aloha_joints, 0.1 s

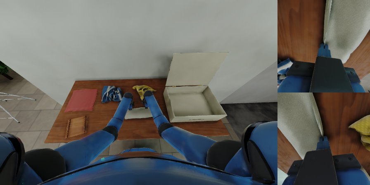R joints -14 21 66 0 -87 -77, 547 -102 18, 0 0 -100, 100 0 0, 2. L joints -18 21 66 0 -87 -72, 536 66 18, 0 0 -100, -100 0 0, 2. Torso joints 756. Base. Camera 104 -3 874, 60 -2 -80, -4 -100 0
[-0.318, 0.367, 1.150, -0.004, -1.517, -1.255, 0.03, -0.238, 0.367, 1.151, 0.002, -1.515, -1.337, 0.02, 0.756, 0.000, 0.000, 0.000]

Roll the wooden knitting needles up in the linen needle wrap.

[-0.318, 0.369, 1.144, -0.004, -1.514, -1.255, 0.00, -0.238, 0.369, 1.144, 0.002, -1.511, -1.337, 0.00, 0.756, 0.000, 0.000, 0.000]
